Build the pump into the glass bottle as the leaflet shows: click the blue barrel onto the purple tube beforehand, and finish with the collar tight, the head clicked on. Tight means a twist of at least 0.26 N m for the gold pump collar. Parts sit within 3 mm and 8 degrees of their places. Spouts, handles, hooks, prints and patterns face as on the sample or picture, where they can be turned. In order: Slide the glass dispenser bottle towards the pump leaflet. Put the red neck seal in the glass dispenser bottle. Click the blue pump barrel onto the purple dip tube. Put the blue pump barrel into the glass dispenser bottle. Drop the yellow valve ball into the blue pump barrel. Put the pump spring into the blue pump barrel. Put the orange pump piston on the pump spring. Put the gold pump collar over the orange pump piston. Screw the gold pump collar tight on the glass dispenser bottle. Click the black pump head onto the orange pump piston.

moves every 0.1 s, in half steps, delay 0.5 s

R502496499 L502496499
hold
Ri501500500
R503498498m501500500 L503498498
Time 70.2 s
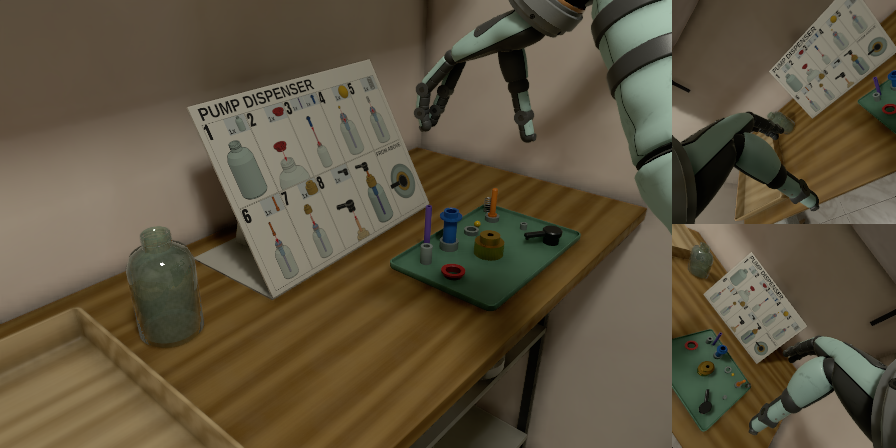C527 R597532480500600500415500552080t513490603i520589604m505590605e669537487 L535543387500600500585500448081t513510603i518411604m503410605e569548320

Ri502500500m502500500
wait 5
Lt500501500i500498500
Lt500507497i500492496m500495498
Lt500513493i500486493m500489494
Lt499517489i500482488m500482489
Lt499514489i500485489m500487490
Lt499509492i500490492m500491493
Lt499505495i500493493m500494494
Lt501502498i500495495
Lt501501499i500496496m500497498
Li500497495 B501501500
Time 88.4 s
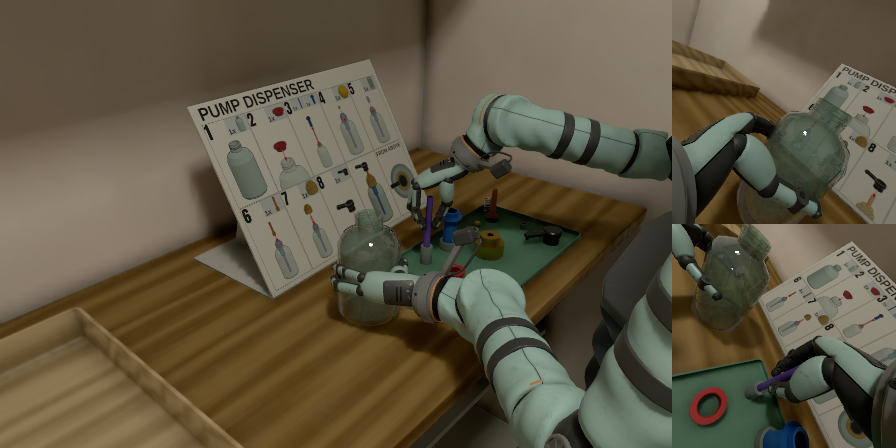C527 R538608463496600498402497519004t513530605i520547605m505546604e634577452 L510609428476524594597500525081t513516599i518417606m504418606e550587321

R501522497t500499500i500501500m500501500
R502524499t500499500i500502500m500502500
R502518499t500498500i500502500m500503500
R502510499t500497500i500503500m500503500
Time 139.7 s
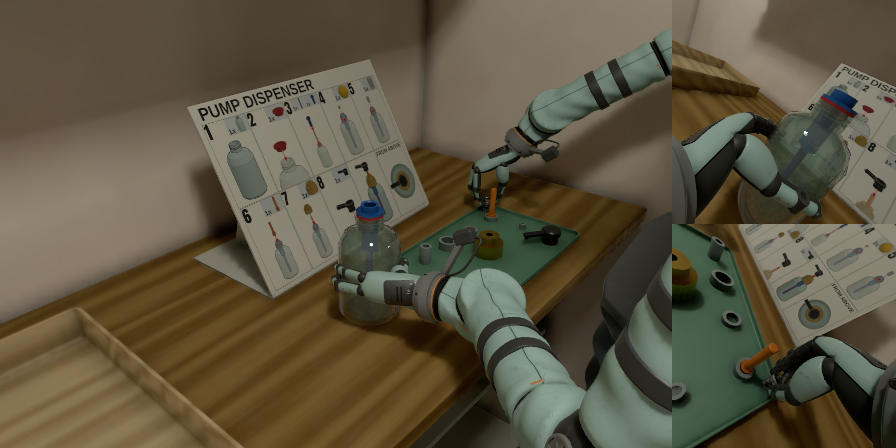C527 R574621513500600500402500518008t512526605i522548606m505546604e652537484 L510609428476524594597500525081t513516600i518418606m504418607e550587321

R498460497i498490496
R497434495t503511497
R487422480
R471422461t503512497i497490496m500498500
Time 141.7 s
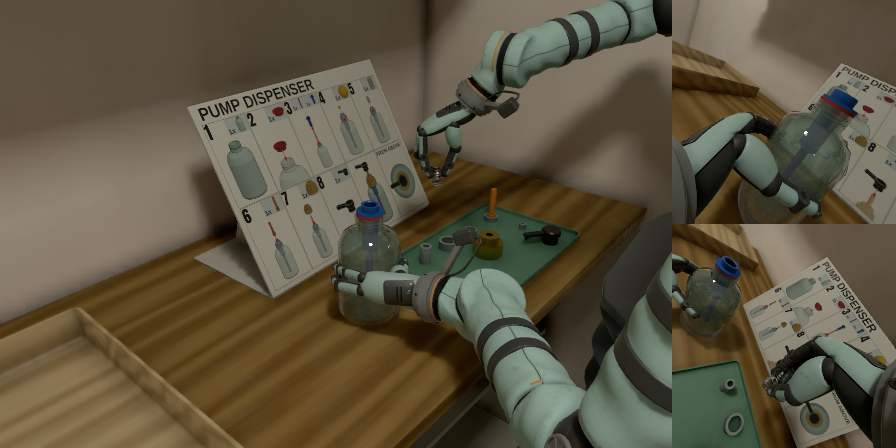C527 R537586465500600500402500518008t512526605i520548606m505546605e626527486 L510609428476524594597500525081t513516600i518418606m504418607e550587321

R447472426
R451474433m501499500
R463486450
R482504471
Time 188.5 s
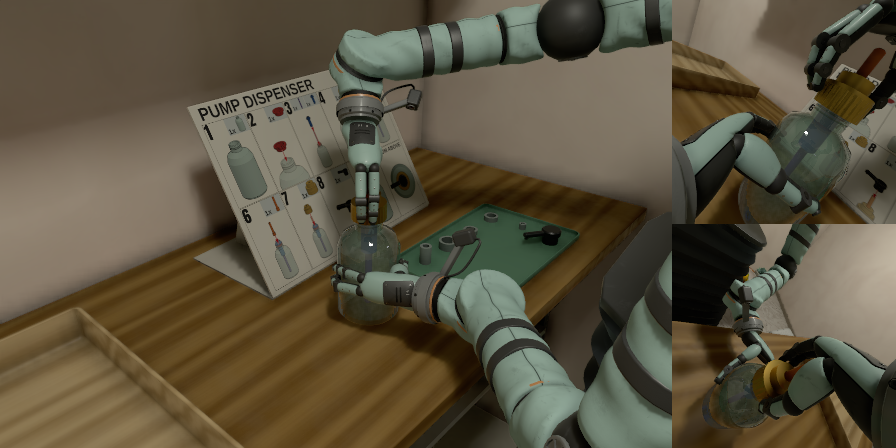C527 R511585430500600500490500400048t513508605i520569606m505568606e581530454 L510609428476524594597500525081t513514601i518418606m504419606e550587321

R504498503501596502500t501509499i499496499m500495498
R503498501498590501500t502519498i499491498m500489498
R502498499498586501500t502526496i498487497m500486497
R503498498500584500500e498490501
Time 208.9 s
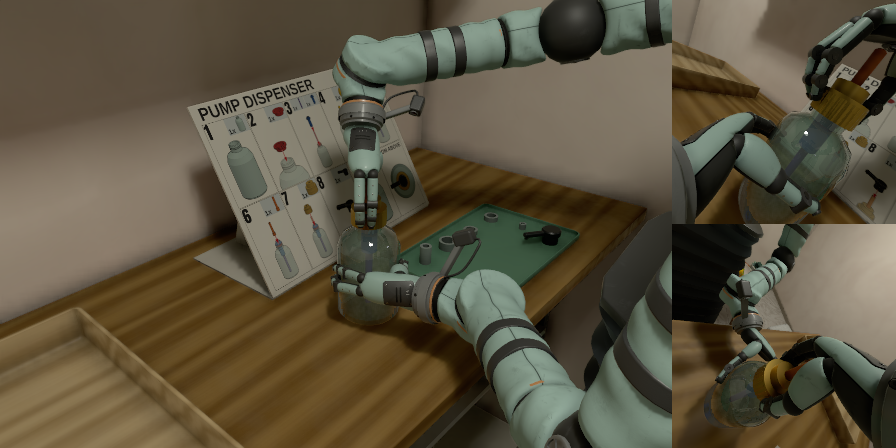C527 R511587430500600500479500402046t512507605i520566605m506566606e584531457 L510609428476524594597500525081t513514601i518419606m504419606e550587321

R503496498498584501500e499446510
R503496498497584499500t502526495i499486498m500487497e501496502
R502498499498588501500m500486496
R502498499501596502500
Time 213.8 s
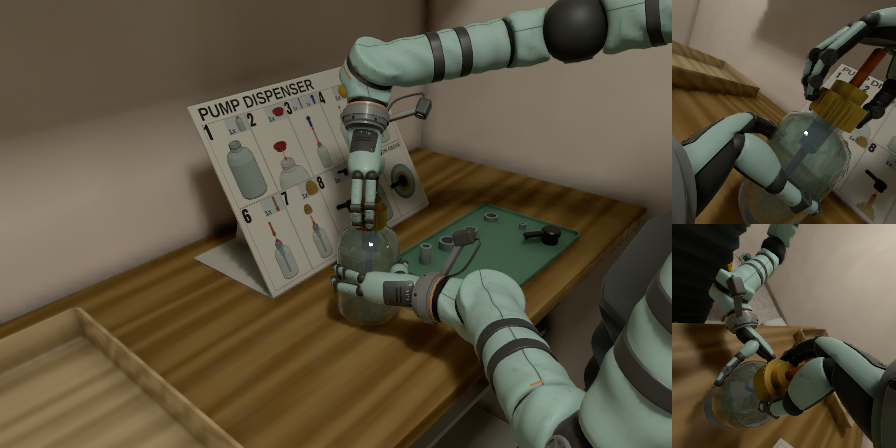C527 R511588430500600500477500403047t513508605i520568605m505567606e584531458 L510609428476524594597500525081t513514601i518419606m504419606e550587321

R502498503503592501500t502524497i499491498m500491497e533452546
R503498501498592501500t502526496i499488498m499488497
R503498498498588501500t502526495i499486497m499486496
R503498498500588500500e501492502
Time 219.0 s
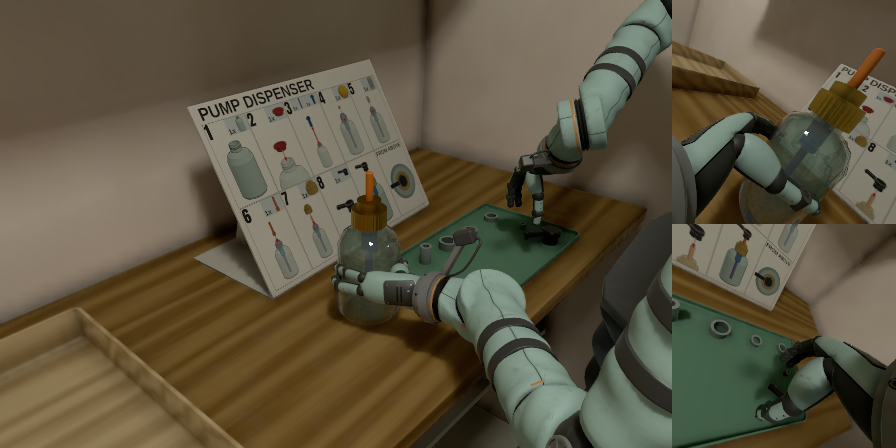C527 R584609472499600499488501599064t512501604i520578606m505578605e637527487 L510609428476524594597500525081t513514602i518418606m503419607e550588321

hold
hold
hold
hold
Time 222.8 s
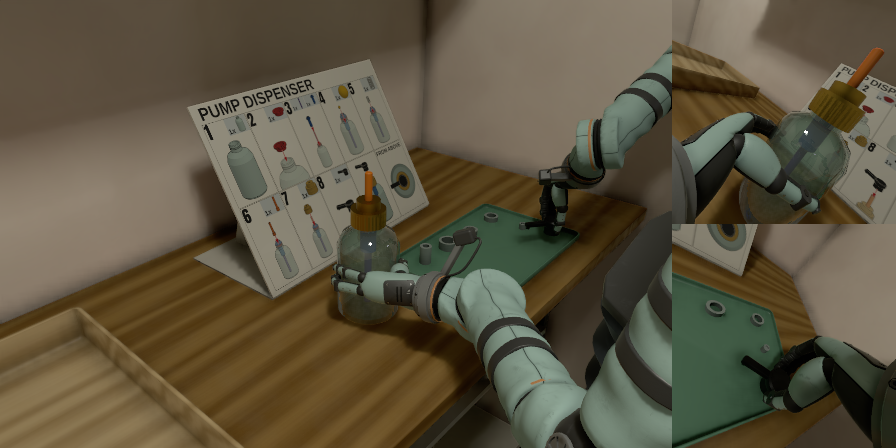C527 R595615479500600500500500600027t513517604i520556605m505557606e654536484 L510609428476524594597500525081t513513602i518418606m504418606e550587321

R414456449500480500500
R414456449500480500500
R414456449501480502500
R414456449501480502500
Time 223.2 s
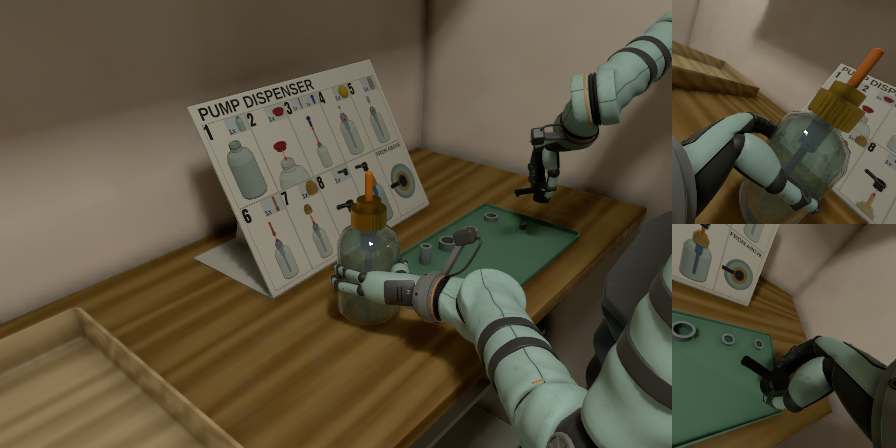C527 R585597473500600500493500600026t513517604i520556605m505556606e647530487 L511609428476524594597500525081t513513602i518418606m504418606e550587321

R414456449500480500500
R414456449500480500500
R415456451498480501500
R415456451499480503500
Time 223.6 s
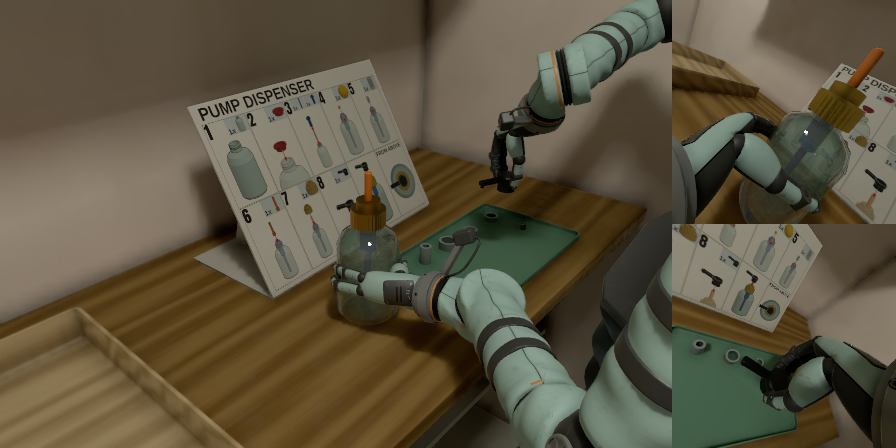C527 R563587461501600500475500597026t513517605i521556605m505556606e623529484 L510609428476524594597500525081t513513602i518418606m504418606e550587321

R415458451499480503500
R415456451499480503500e441500455
R418458452501480502500
R422460454501480502500
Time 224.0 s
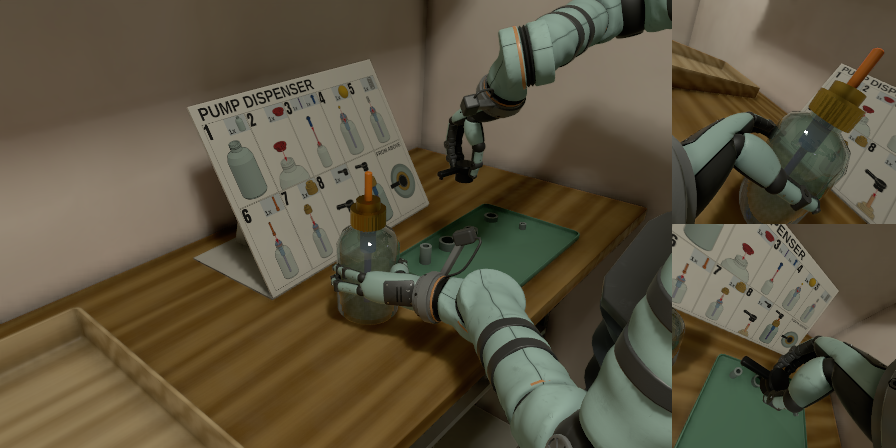C527 R546579452501600500463500593026t513517605i521556605m505556606e609526480 L510609428476524594597500525081t513513602i518418606m504418606e550587321

R429466459499482503500
R453486474499490503500
R479506487501494502500
R495508496
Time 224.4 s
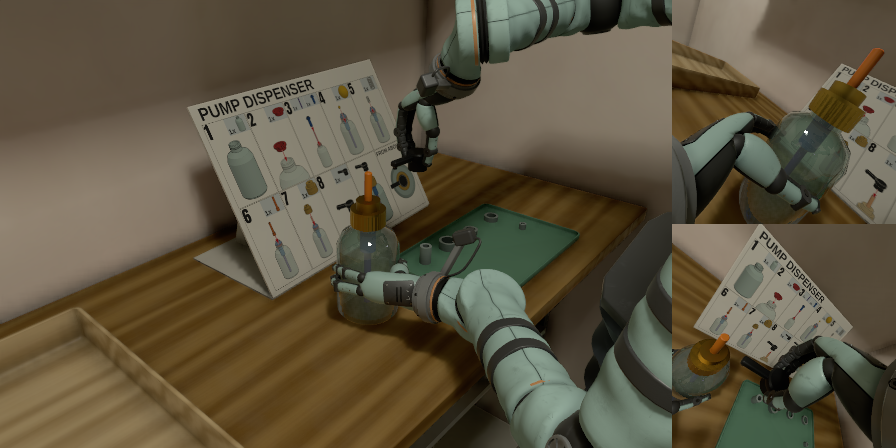C527 R524568439501600500447501585026t513517605i521556605m505556606e591524467 L510609428476524594597500525081t513513602i518418606m504418606e550587321

hold
R503498501
hold
hold
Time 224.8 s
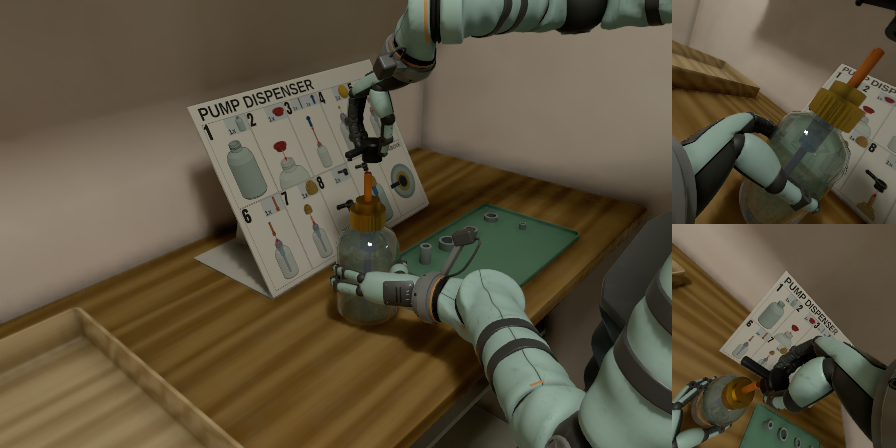C527 R511564432501600500439501579026t513517605i521556605m505556606e584522460 L510609428476524594597500525081t513513602i518418606m504418606e550587321

hold
R503496501
hold
hold
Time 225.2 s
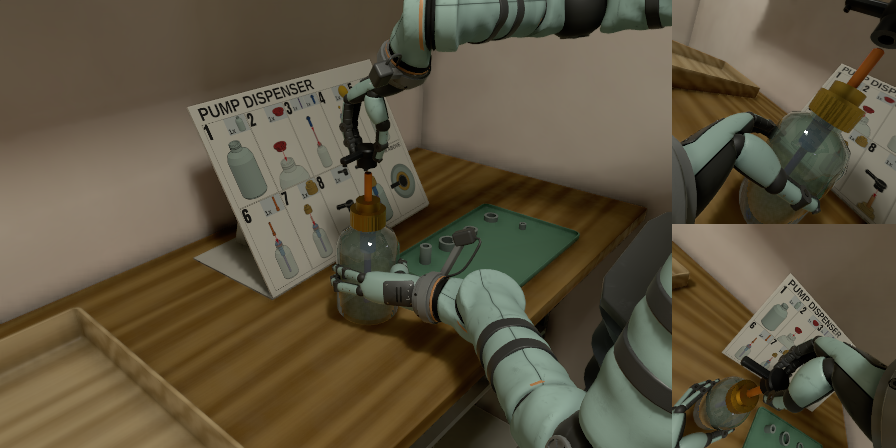C527 R510565432501600500438500578026t513517605i521556605m505556606e583523460 L510609428476524594597500525081t513513602i518418606m504418606e550587321

hold
R504502500500504500500
R505508497499506498500
R503510498501504497500
R502508499
R503506498500502500500
R503506498
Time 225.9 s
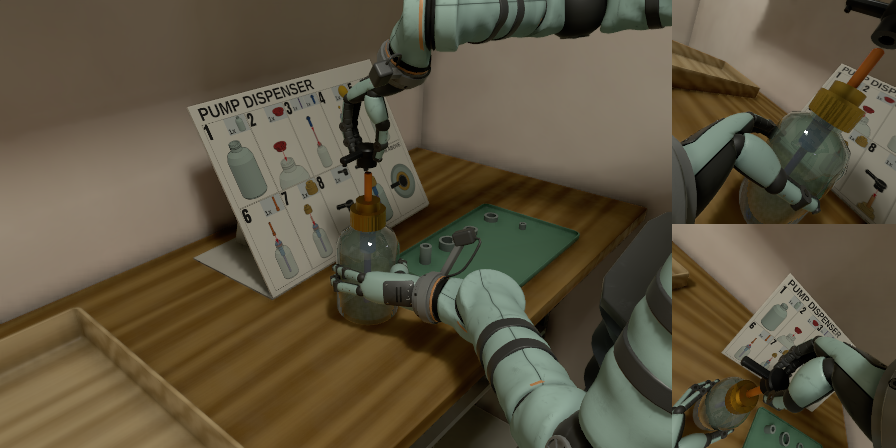C527 R510565432500600500438500578026t513517605i521556605m505556606e584523460 L510609428476524594597500525081t513513602i518418606m504418606e550587321

R502506499
R503506501
R503504501
hold
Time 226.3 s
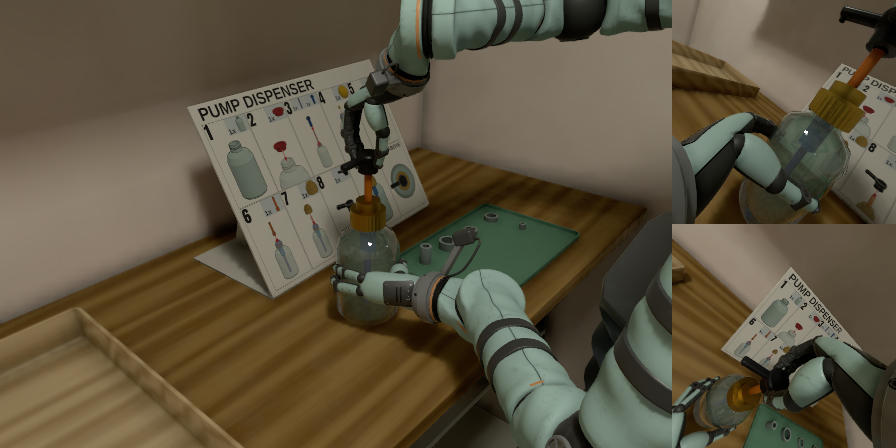C527 R510567432502600501440501580026t513517605i521556605m505556606e583524459 L510609428476524594597500525081t513513602i518418606m504418606e550587321

hold
R503502498t502522494i498491497m499490496
Rt504532488i497486495m499485493
Rt504533488i497485495 Li500522501m499512500
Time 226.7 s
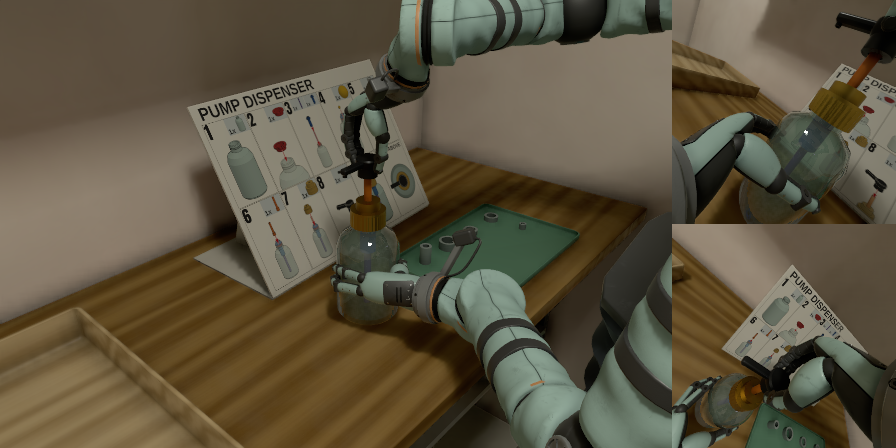C527 R511569432502600500441501581026t513517605i521555605m505556606e583525459 L510609428476524594597500525081t513513602i518418606m504418606e550587321

R503502501t504533487i498485495m500484493
R503502501
R503502501
R503504501t503532488
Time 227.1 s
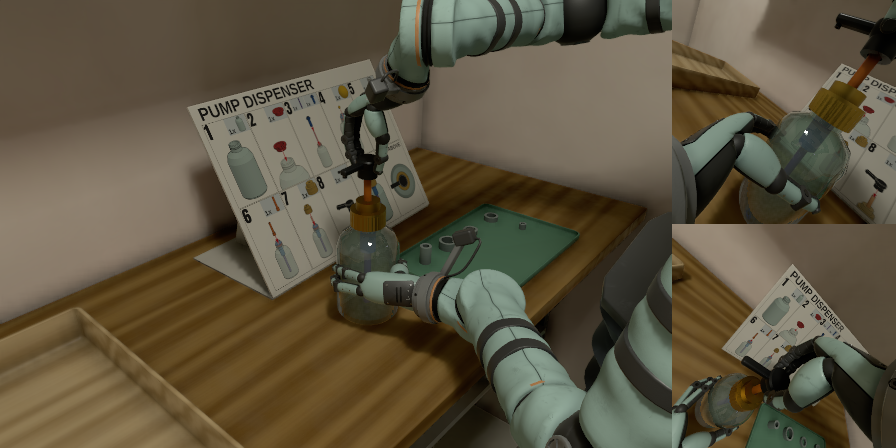C527 R511569431502600500441501581025t513517605i520555605m505555606e583525459 L510609428476524594597500525081t513513602i518418606m504418606e550587321

hold
hold
R503504501
hold
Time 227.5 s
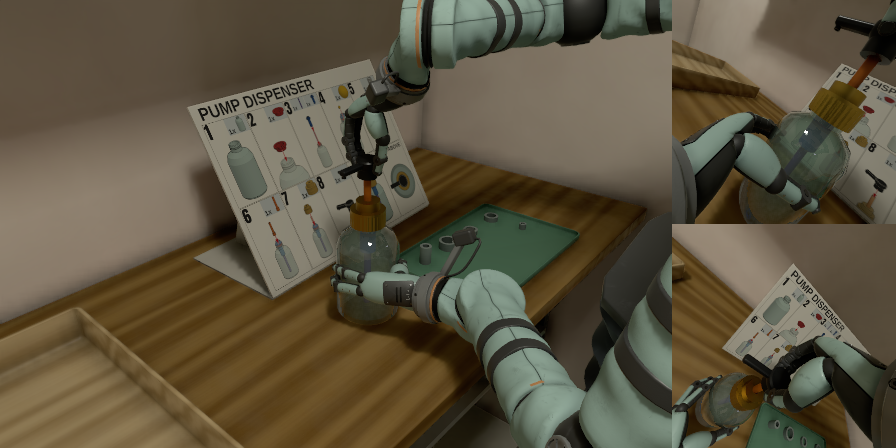C527 R511570431502600500441501581023t513519604i520555605m505555605e583526459 L510609428476524594597500525081t513513602i518418606m504418606e550587321

R503504498
R503506498
hold
R503506501
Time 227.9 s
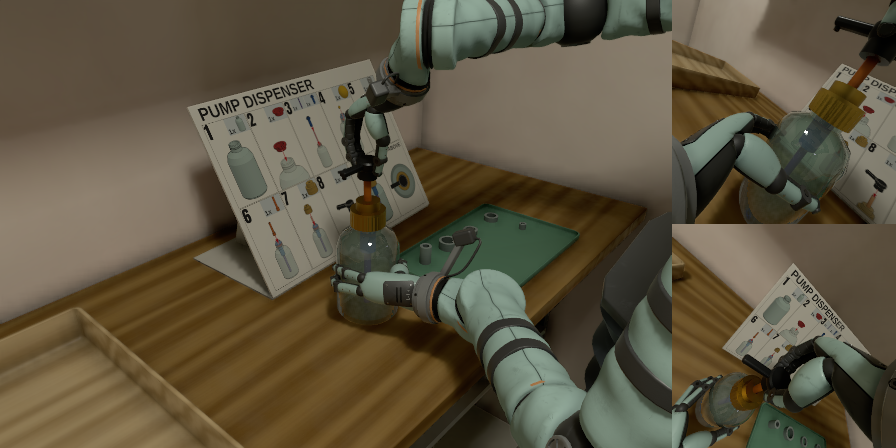C527 R511570431502600500441501581023t513519604i521554605m505555605e583526459 L510609428476524594597500525081t513513602i518418606m503418606e550587321

hold
hold
Rt501525492i498489497m499489496
Rt500509498i499496499m500496499
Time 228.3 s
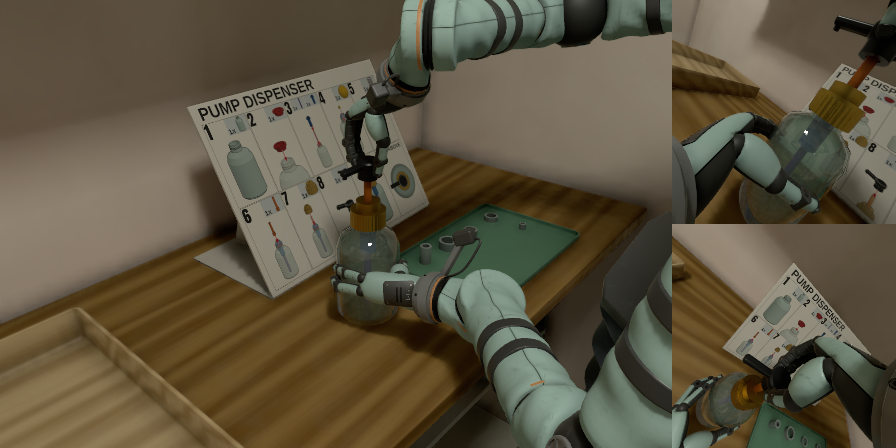C527 R511570431502600500441501581023t513519604i521554605m505555605e583526458 L510609428476524594597500525081t513513602i518418606m503418606e550587321

R502504499t500499500i500501500m500501500
Rt500498500i500501500
R503502501t500498500i500502500m500502500
Rt500498500i500503500m500503500
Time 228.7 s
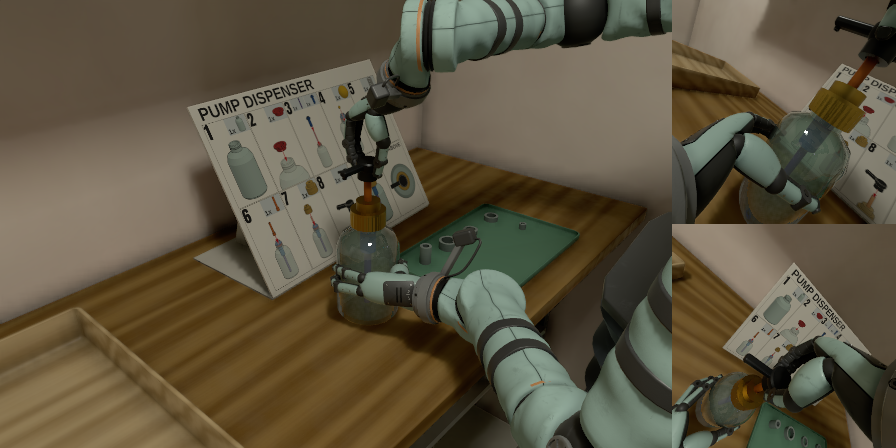C527 R511570431502600500441501581022t513519604i521554605m505554605e583526458 L510609428476524594597500525081t513513602i518418606m503418606e550587321

Rt500496500i500507500m500507500
Rt500493500i500511500m500510500
R503496498t500495500m500509500
Rt500498500
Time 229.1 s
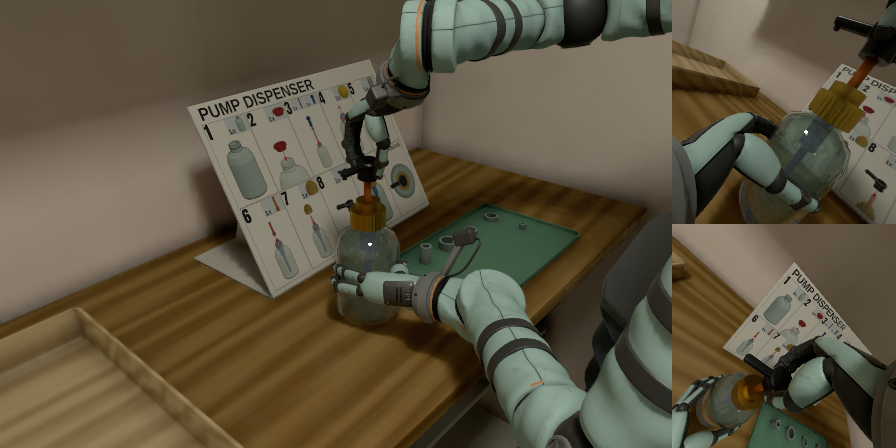C527 R511571431502600500441501581026t513517604i521555605m505555605e583527458 L510609428476524594597500525081t513513602i518418606m503418606e550587321

R502496499
hold
R502494499i499500500
R502492499
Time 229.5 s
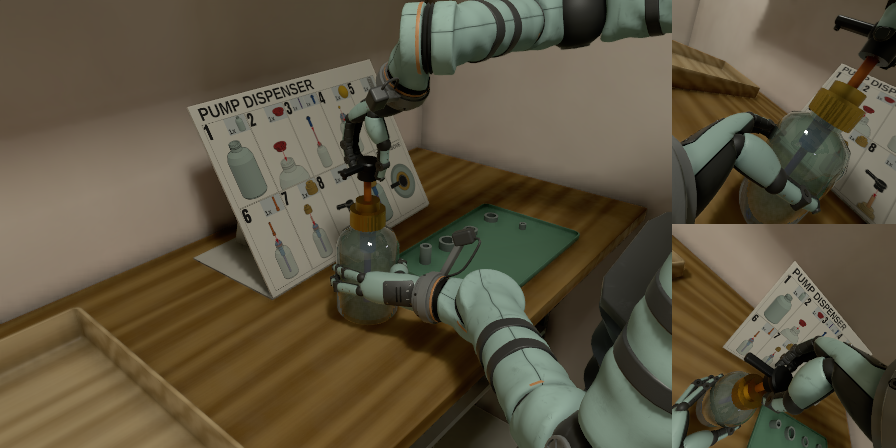C527 R511571431502600500441501581039t513512604i521564605m505563605e583527458 L510609428476524594597500525081t513513602i519418606m503418606e550587321

R503488498
R504482500
R503476501
R502474499
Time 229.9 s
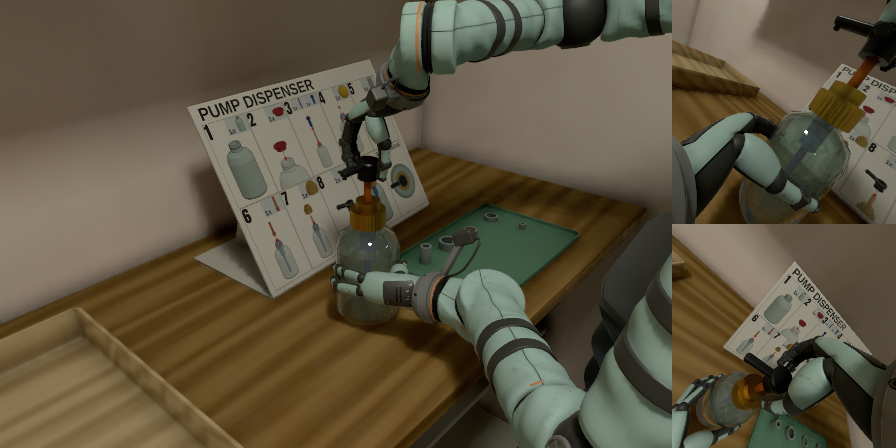C527 R511571431502600500441501581043t513511604i520567605m505567605e583526458 L510609428476524594597500525081t513513602i519418606m503418606e550587321

R502476499499500503500
R503480498
R504488500499500503500
R503494501
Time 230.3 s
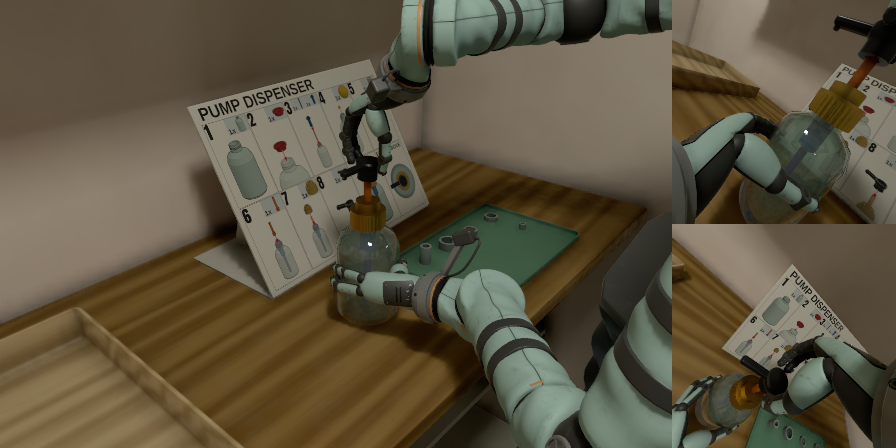C527 R511568431502600500441501581043t513511604i520567605m505567605e583524459 L510609428476524594597500525081t513513602i519418606m503418606e550587321

hold
hold
Rt500503500i500498500m500498500
Rt500509500i500492500m500492500
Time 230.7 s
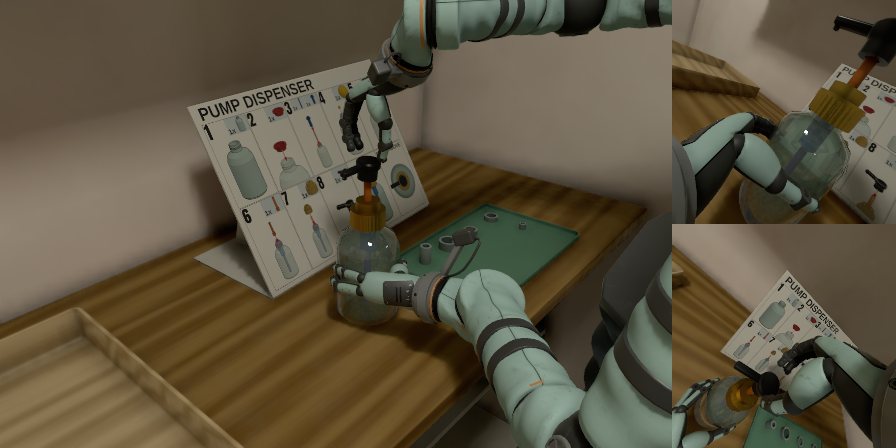C527 R511564431500600500441500581043t513511604i520567605m505567605e583523459 L510609428476524594597500525081t513513602i519418606m503418606e550587321

Rt500512500i500488500m500488500
Rt500511500i500488500m500488500
Rt500510500i500488500m500488500
Rt500501500i500499500m500499500
Rt501511497i499494499m500495498
Rt500502500i500497500m500497500
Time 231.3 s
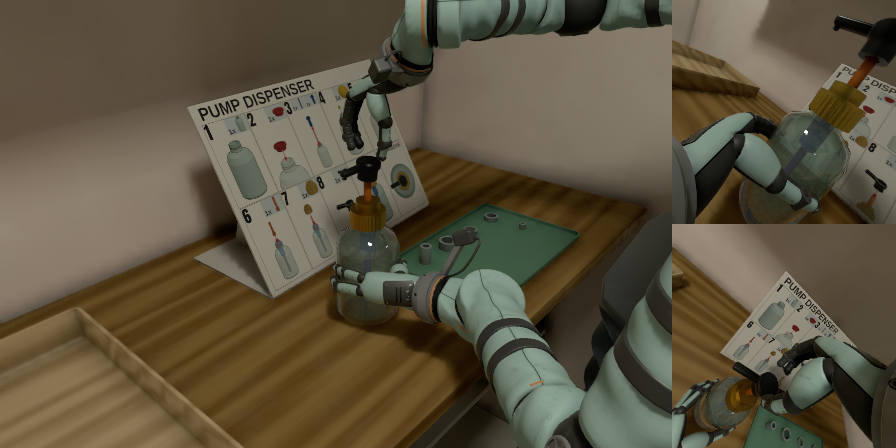C527 R511564432500600500441500581039t513514604i520565605m505565605e583523460 L510609428476524594597500525081t513513602i519418606m503418606e550587321

Rt500503500
Rt499500501
Rt500510497i499495498m500496498
Rt499500500i501500500m500501500
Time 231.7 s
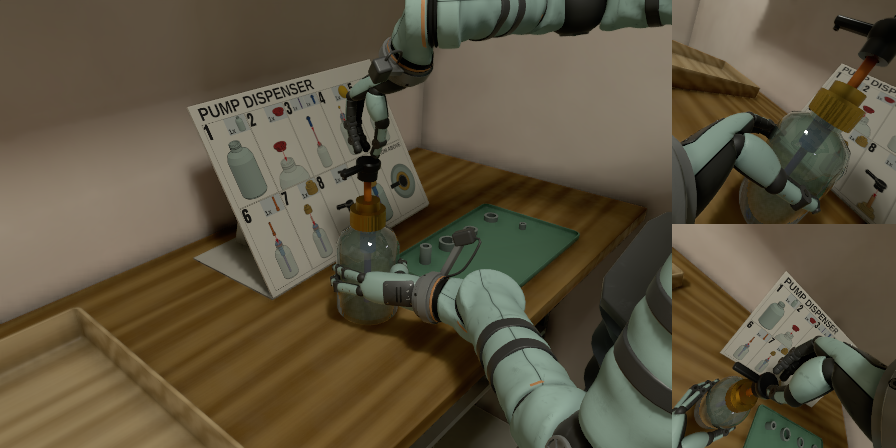C527 R511564431500600500441500581015t513525604i520552605m505553605e583523460 L510609428476524594597500525081t513513602i519418606m503418606e550587321

Rt500499500i500501500m500501500
R503498498t500496502m500502501
hold
R501500497
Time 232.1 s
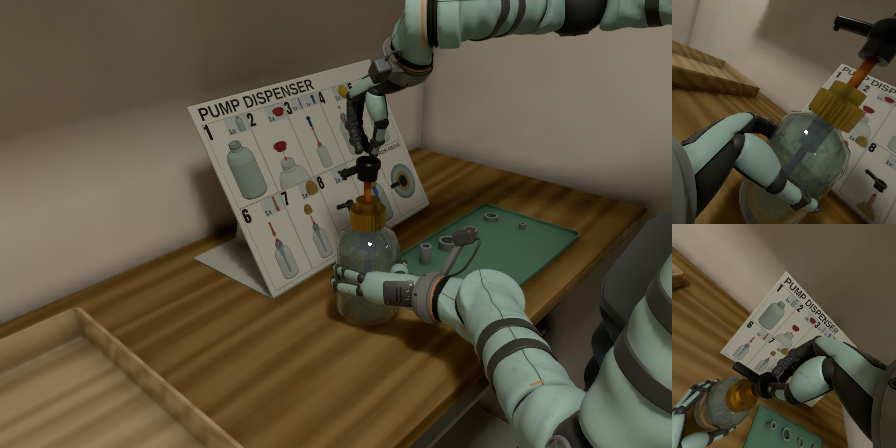C527 R511564431500600500441500581007t513529604i520549605m505549605e583523460 L510609428476524594597500525081t513513602i519418606m503418606e550587321

R501500497
hold
R503498498 Li498522502m501513500
R503500498
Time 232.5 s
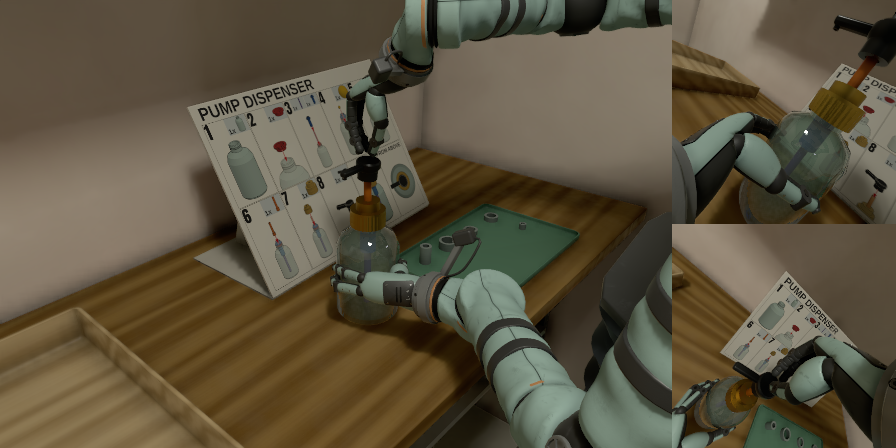C527 R511564431500600500441500581006t513530604i520549605m505549605e583523460 L510609428476524594597500525081t513513602i519418606m503418606e550587321

hold
hold
R503498498
R502502499
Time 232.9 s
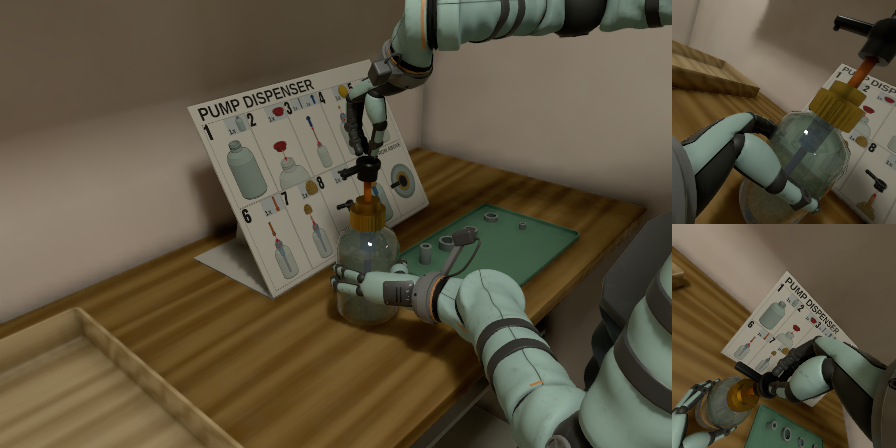C527 R511565431500600500441500581007t513529605i520549605m505549605e583523459 L510609428476524594597500525081t513513602i518418606m504418606e550587321

R502506499
R502508499
R502512499i501501501
R500518500
R501520502
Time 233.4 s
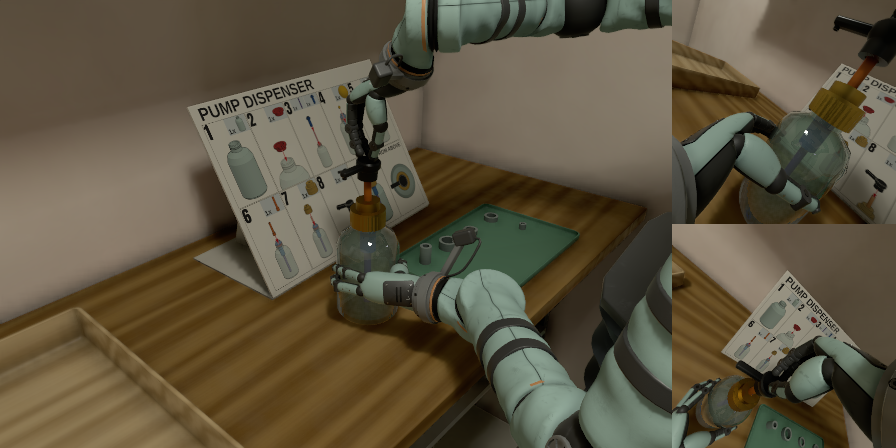C527 R511565431500600500441500581007t513529605i520549605m505549605e583523459 L510609428476524594597500525081t513513602i518418606m504418607e550587321

R502520503m500500501
R502524503
hold
R501522502t499500499m500501501
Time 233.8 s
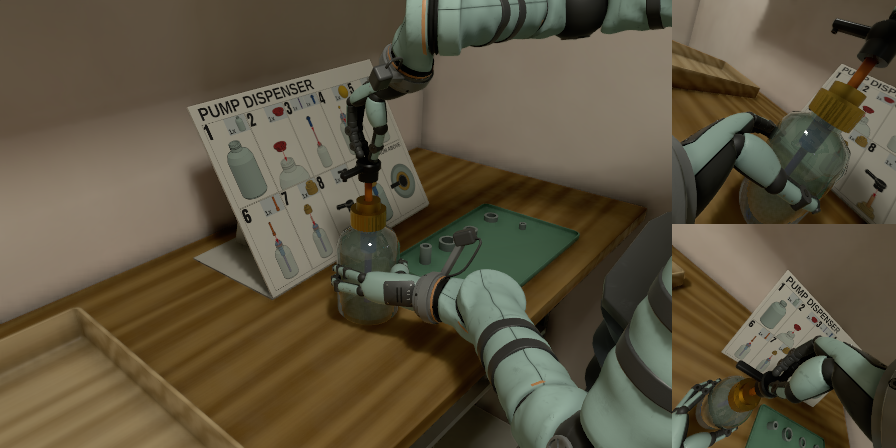C527 R511566431499600500441500581007t513529605i520548605m505549605e583524459 L510609428476524594597500525081t513513602i518418606m504418607e550587321

R501516502i500503501
R502510499t498501500m500502502
R502504499t498501500
R502500499
